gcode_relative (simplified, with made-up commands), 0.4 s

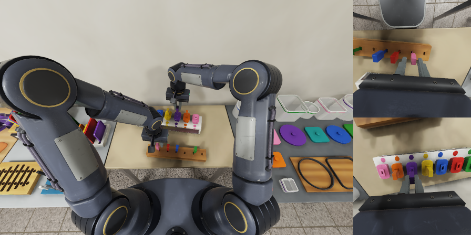R 527 -13 171, 0 1 -100, 16 99 1, 12. L 338 89 113, 0 0 -100, 11 99 0, 30. Base. Camera 45 -1 748, 58 -1 -81, -1 -100 0

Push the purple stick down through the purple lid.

T1 G91 G1 X0.1 Y-0.1 Z-25.3 A0.1 B-0.4 C0.0 S30.1
T2 G91 G1 X0.0 Y0.0 Z-9.0 A-0.5 B-0.4 C0.0 S0.0
